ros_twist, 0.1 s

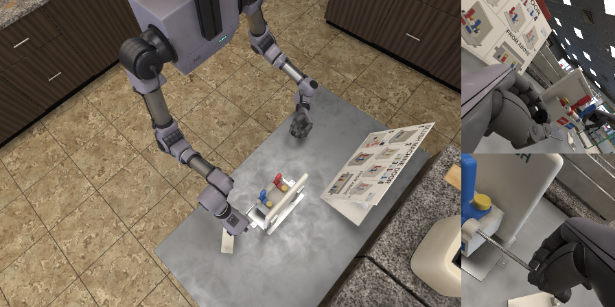R 505 -311 966, -6 5 -100, 99 9 -6, 1, tips 15 38 124, 21 54 125, 5 54 125, -12 43 56, -28 40 51. L 400 149 951, 0 -100 0, -100 0 0, 17, tips 15 -29 124, 22 -62 125, 5 -59 125, -12 -43 56, -28 -40 50. Base. Camera 665 -411 2010, -34 25 -91, 70 71 -7

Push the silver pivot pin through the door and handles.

right_twist: {linear: {x: 0.003, y: 0.008, z: -0.001}, angular: {x: -0.03, y: 0.43, z: 0.00}}
right_gripper: {position: 0.000}
right_thumb: {thumb_x: 0.000, thumb_y: 0.000, thumb_z: 0.000}
right_index: {index_x: 0.000, index_y: 0.000, index_z: 0.000}
right_middle: {middle_x: 0.000, middle_y: 0.000, middle_z: 0.000}
right_ring: {ring_x: 0.000, ring_y: 0.000, ring_z: 0.000}
right_little: {little_x: 0.000, little_y: 0.000, little_z: 0.000}
left_twist: {linear: {x: 0.000, y: 0.000, z: 0.000}, angular: {x: 0.00, y: 0.00, z: 0.00}}
left_gripper: {position: 0.002}
left_thumb: {thumb_x: 0.000, thumb_y: 0.000, thumb_z: 0.000}
left_index: {index_x: 0.000, index_y: 0.000, index_z: 0.000}
left_middle: {middle_x: 0.000, middle_y: 0.000, middle_z: 0.000}
left_ring: {ring_x: 0.000, ring_y: 0.000, ring_z: 0.000}
left_little: {little_x: 0.000, little_y: 0.000, little_z: 0.000}
cmd_vel: {linear: {x: 0.000, y: 0.000}, angular: {z: 0.00}}
